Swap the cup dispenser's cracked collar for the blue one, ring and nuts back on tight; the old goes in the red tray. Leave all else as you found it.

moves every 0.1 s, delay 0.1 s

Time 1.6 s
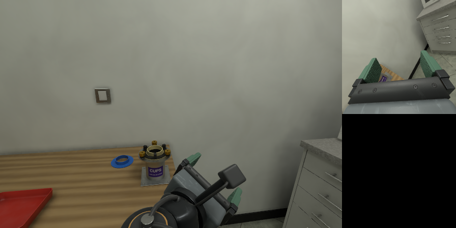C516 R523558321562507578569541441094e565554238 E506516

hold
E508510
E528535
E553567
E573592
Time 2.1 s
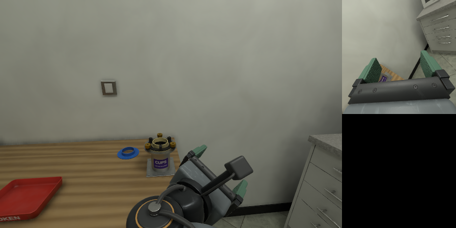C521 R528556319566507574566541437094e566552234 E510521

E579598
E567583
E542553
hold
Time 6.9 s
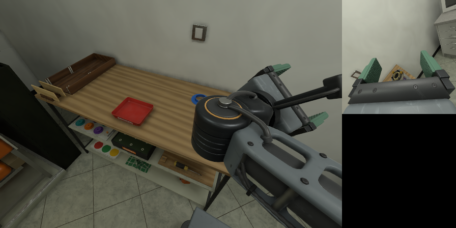C546 R558546307588507547540541418094e564542212 E530546

B535502575
B535503577
B535503574
B533502567
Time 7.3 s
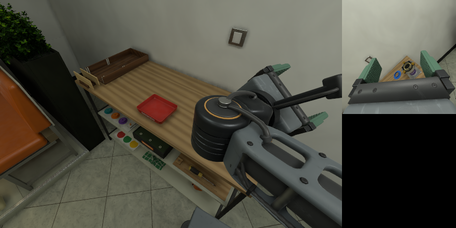C546 R558546307588507547540541418094e563542212 E530546

B529502559
B524501552
B519501541
B514501527
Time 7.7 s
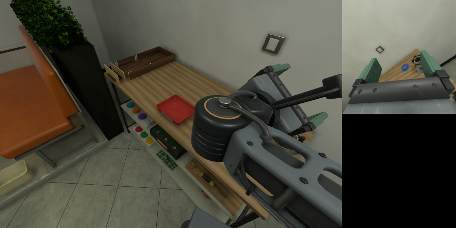C546 R558546307588507547540541418094e564542213 E530546

B507501515
hold
hold
hold
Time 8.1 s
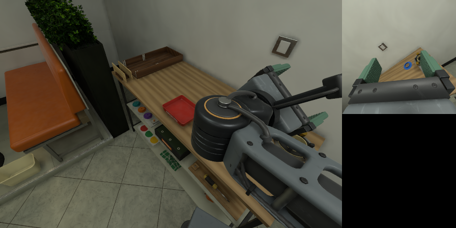C546 R558546307588507547540541418094e565542214 E530546

R501500500
hold
hold
hold
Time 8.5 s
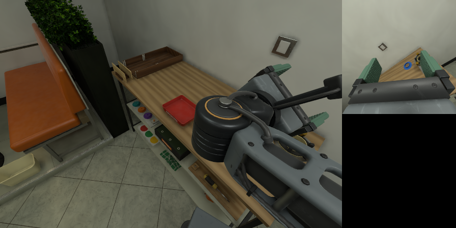C546 R558546307588507547540541418094e565542214 E530546

B500500500 E497500
E479503
E449506
E417510
E398513
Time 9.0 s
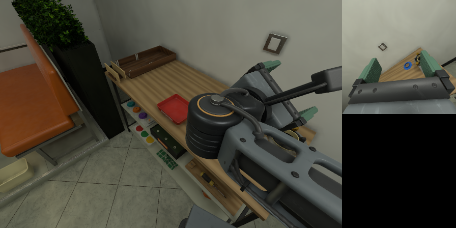C547 R552546311584507554546541422094e566542219 E526547

E399513
E422510
hold
hold
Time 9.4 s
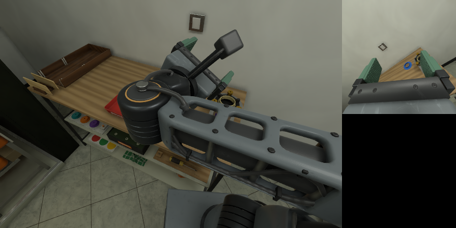C550 R515545326556507583574541447094e564541247 E502550

hold
hold
hold
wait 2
R504508506504505512466
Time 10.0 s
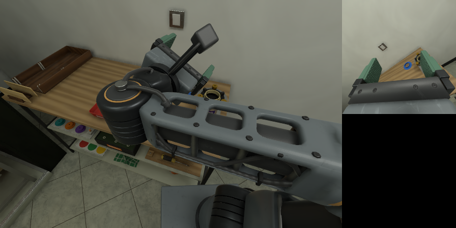C550 R509545327550507587577541452094e563540252 E498550

R508516513509511526500
R511522519514517536500
R512526521517520541500
R513528522519523543500
